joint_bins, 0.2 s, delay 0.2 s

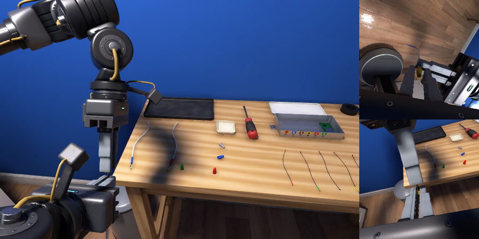R joints 88 4 -86 82 -40 9 -99, 540 196 186, 0 82 -57, 100 0 0, 5. L joints 102 48 -87 98 -70 30 157, 540 221 213, 0 -57 -82, 13 -81 57, 17. Torso joints 659. Camera 721 -33 526, -12 78 -61, 99 13 -4

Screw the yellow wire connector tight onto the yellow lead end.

128 128 128 128 128 128 128 0 128 128 128 128 128 128 128 17 128
